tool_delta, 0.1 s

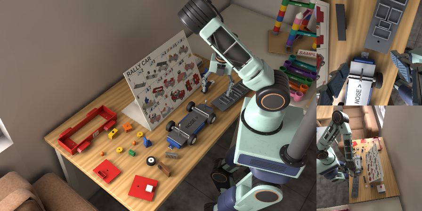R 279 1019 1067, 0 100 0, 97 0 -25, 96. Base. Camera 1138, 1 73 69, 100 -1 0

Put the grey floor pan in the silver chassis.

R543536516500501528500 B500500500
